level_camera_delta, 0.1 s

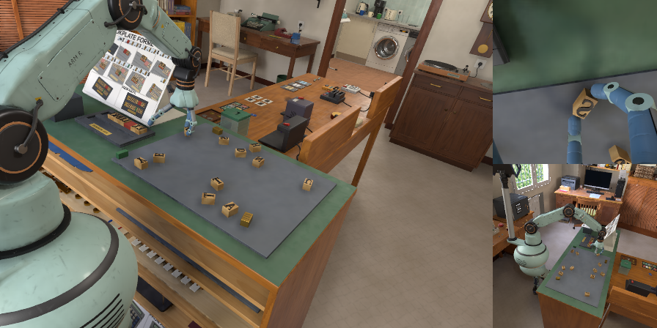R -151 519 1058, 0 100 0, 97 0 25, 101, tips 0 -111 126, 27 16 147, -28 16 147. Base. Camera 1412, 7 51 85, 99 -14 0

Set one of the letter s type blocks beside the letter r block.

R499502499500500500501t500500500i500500500m500500500
